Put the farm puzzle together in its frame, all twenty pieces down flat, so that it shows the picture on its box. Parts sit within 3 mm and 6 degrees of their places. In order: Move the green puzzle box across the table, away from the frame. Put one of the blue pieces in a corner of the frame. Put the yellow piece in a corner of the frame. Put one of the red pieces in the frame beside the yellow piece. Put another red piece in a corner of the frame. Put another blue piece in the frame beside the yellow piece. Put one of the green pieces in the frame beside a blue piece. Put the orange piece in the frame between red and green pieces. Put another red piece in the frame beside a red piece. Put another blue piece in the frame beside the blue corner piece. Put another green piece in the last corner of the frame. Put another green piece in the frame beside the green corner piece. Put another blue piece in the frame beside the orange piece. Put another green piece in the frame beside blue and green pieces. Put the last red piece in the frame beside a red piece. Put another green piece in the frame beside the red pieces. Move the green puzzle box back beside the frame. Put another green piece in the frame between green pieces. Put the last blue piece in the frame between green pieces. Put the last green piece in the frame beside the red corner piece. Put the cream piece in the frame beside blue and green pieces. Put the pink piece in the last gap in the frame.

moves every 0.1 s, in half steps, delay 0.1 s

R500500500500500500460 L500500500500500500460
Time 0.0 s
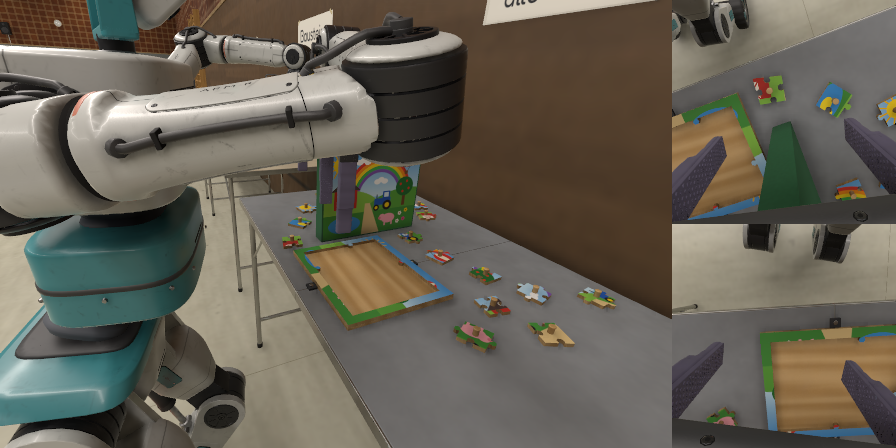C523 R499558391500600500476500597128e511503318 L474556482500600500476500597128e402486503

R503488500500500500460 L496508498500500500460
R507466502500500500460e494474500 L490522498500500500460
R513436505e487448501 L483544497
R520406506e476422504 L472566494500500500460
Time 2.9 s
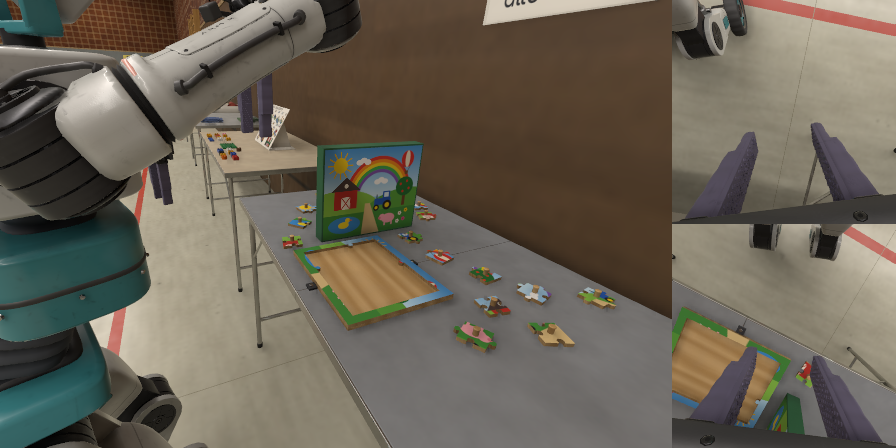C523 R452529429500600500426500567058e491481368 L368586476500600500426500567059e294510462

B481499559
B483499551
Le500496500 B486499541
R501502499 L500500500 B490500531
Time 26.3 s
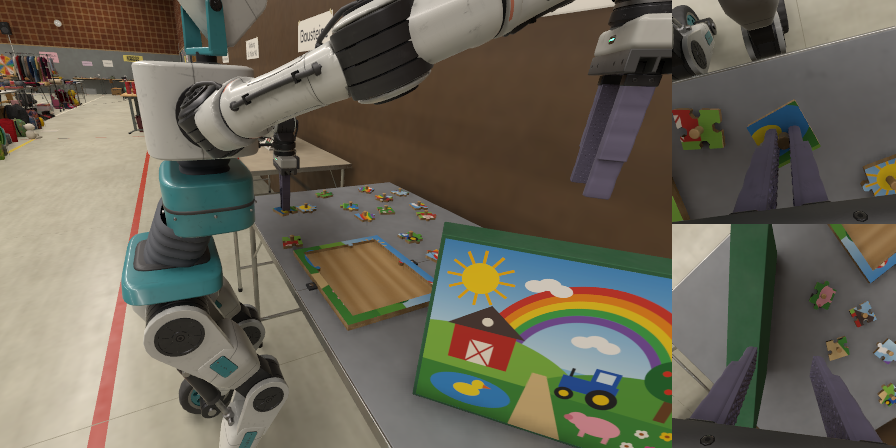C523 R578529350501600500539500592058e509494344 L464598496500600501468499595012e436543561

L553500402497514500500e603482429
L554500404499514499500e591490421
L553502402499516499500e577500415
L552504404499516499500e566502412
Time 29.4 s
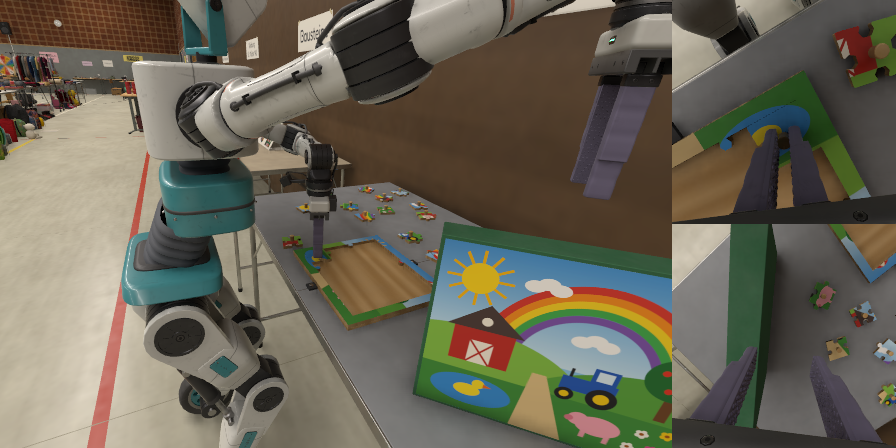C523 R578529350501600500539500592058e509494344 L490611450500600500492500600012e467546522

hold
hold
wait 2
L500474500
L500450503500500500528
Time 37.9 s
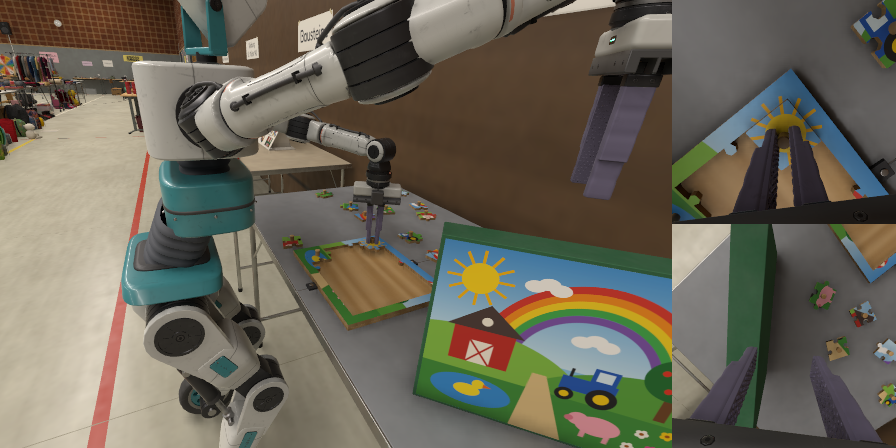C523 R578529350501600500539500592058e509494344 L529610469500600500600500492012e472536517

L500510500
hold
L500500500500500500518
hold
hold
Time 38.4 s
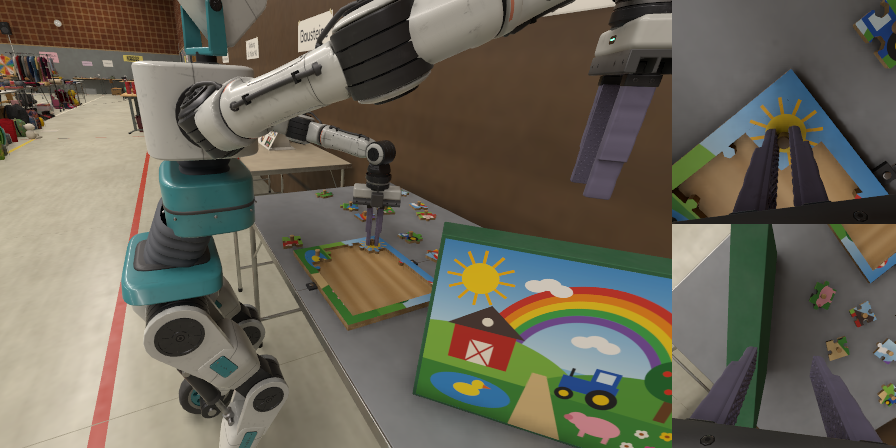C523 R578529350501600500539500592058e509494344 L529611469500600500600500492012e472537516

hold
hold
hold
R504506513 L500474500
R509514527 L500450503500500500528
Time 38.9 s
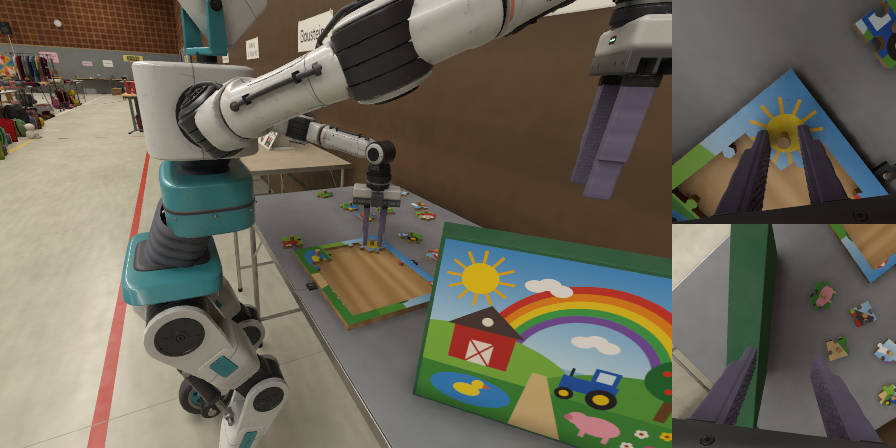C523 R578529350501600500539500592058e510494344 L529610469500600500600500492030e472536517

R515530541 L503450514e500466520
R519546554 L502464528e497472525
R518566560 L507476551500500500500
R520582561501500501500 L510482571
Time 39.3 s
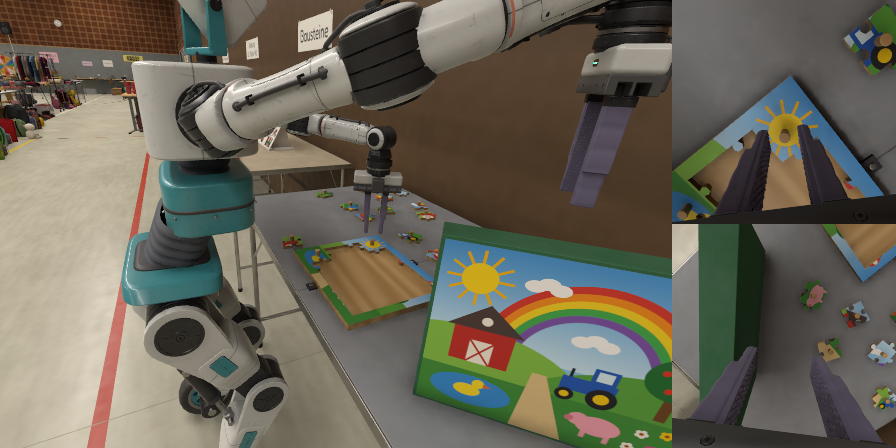C523 R581537360501600500539500592058e512497346 L530600473500600500600500492049e471530522

R520590561 L511480589
R521590563 L512476602
R520590561 L512470608
R520590558 L513466606
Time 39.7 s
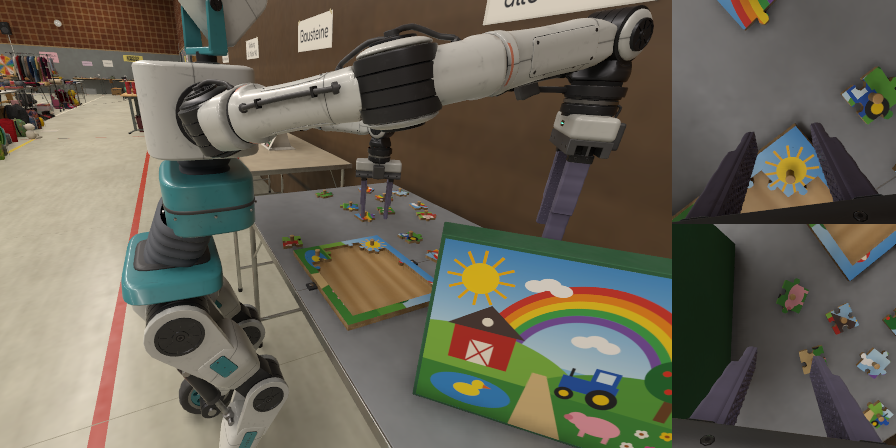C523 R585557374500600500539500592058e517504350 L532595494500600500600500491058e467528534

R520590558 L512466596
R521588560 L511472584
R520588561e525524543 L508476567
R520588558 L506482552
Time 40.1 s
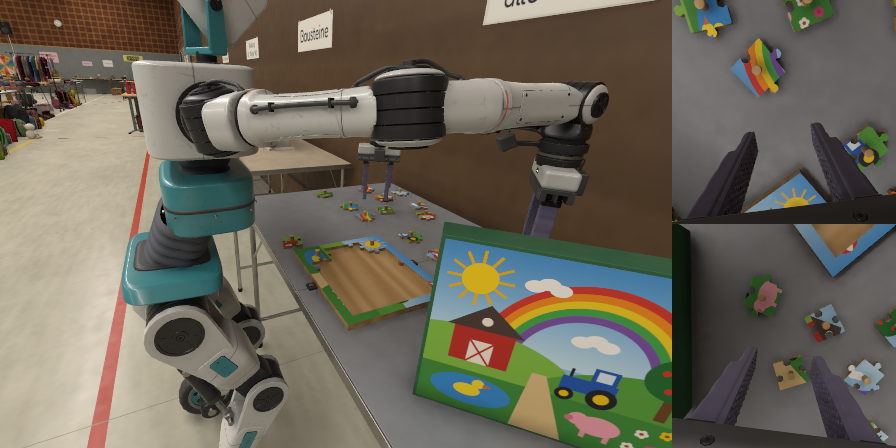C523 R590578387499600500539500592058e522510358 L535588514500600500600500492058e464524540

R519582554 L503488535
R517572547 L504494521
R513558537 L501496510
R508544526
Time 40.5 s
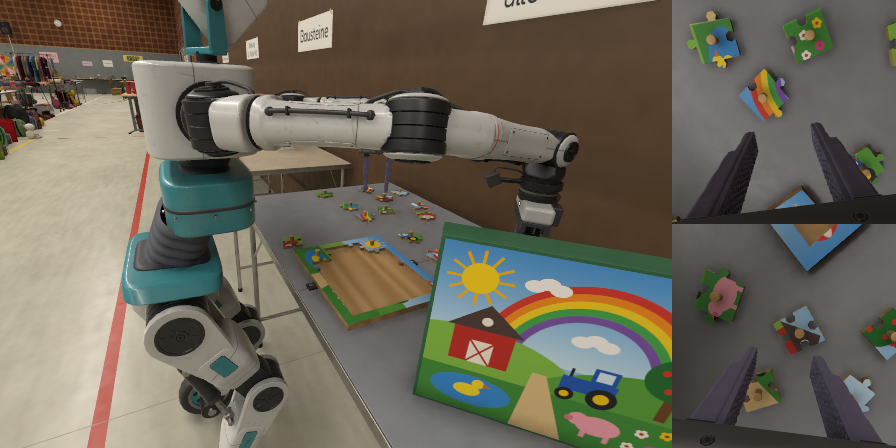C523 R594595399499600500539500592058e526517369 L535586521500600500600500491058e463523541

R505530514
R504520507
hold
R500502500
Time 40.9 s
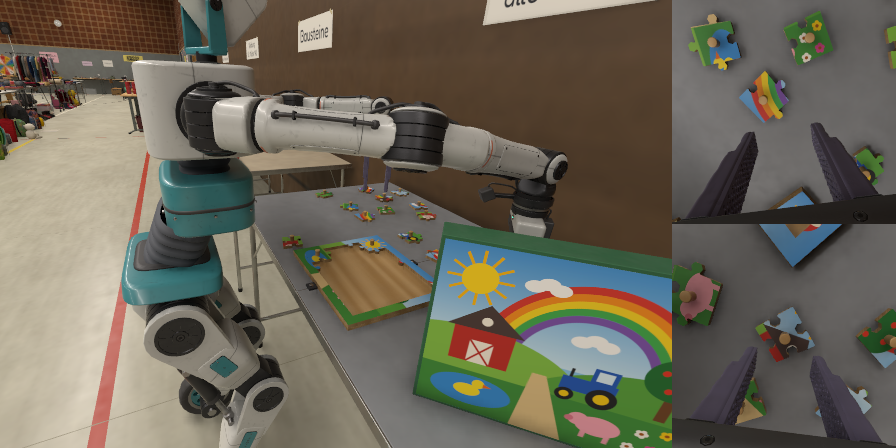C523 R594602402500600500539500592058e527520372 L535586522500600500600500492058e463523541

hold
hold
R493512501500500500467
R486524505
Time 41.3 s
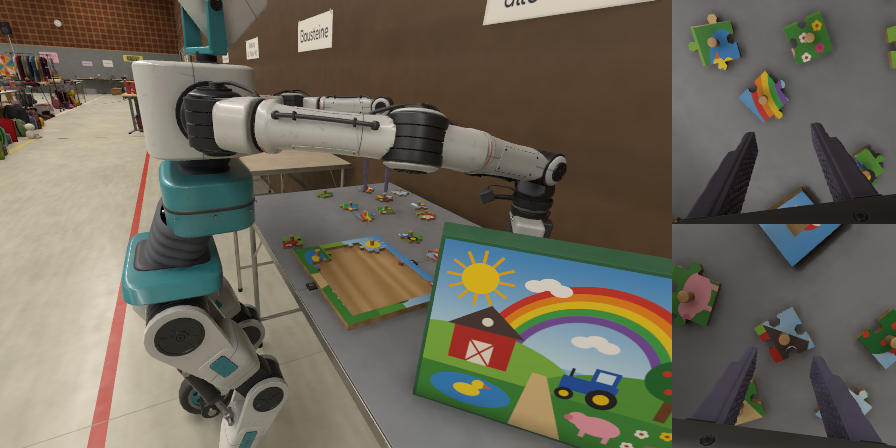C523 R594603402500600500539500592058e527520371 L535586521500600500600500492058e463523541

R484532504
R486534503
R489532503
R496524501
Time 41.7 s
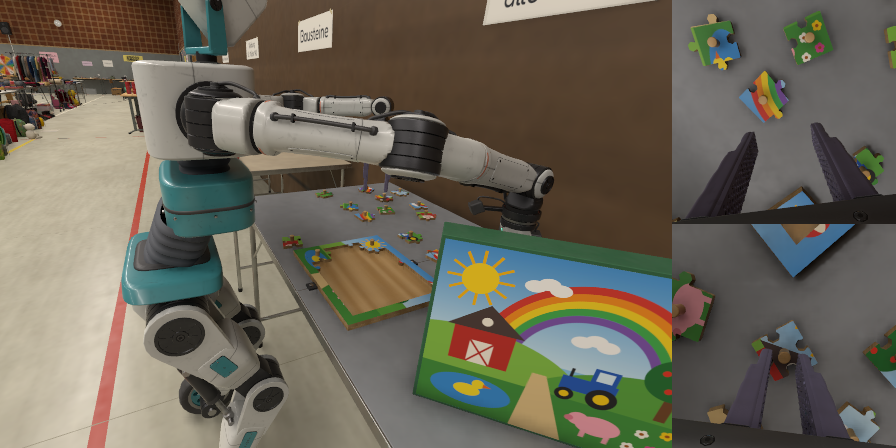C523 R591610403500600500539500592025e526523369 L535586521500600500600500492058e463523541

R499516501
R499510501
R500506500
R500504500
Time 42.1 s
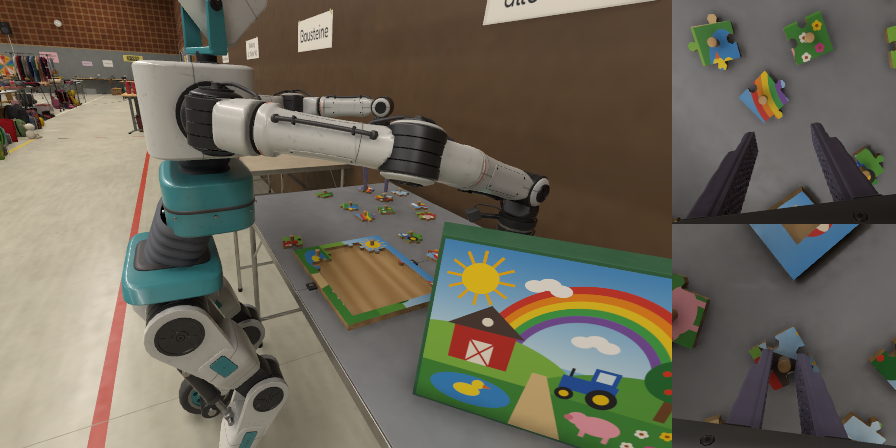C523 R591612403500600500539500592025e526524370 L535586521500600500600500492058e463523541

R500504500
R500506500
hold
hold
R501500501
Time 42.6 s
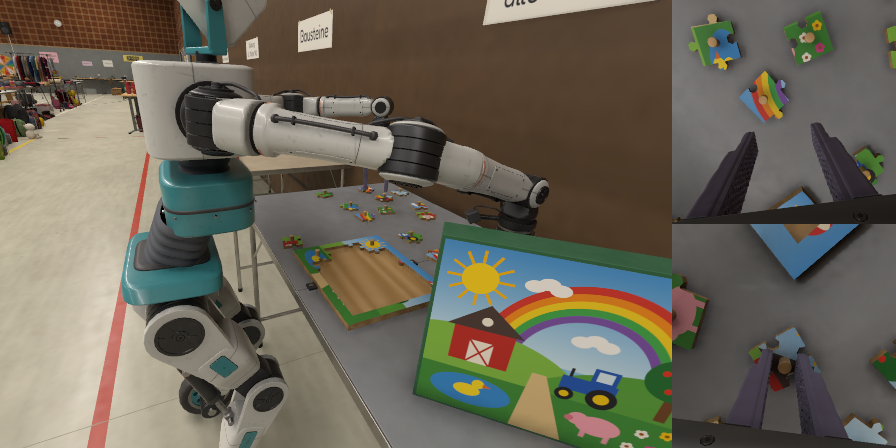C523 R591613403500600500539500592025e526524370 L535586521500600500600500492058e463523541

R501498501500500500475
hold
hold
hold
